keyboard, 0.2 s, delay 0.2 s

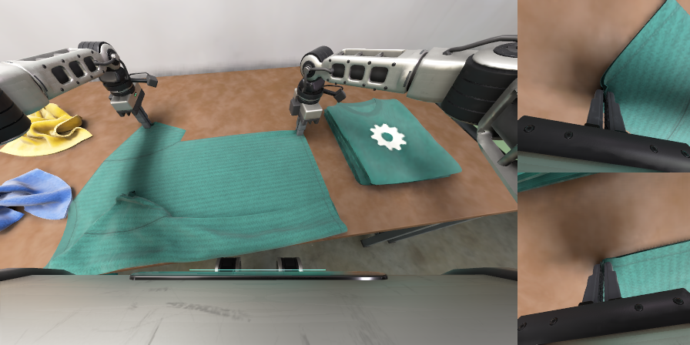R 137 418 429, 0 100 -2, 16 -2 -99, 5. L -391 418 464, 1 100 -3, 14 -3 -99, 5. Base. Head 0 58. Camera 1232, 0 85 53, 100 0 0

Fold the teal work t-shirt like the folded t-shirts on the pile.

R> r9 s3 i1 z2 L> r22 s6 i1 z2
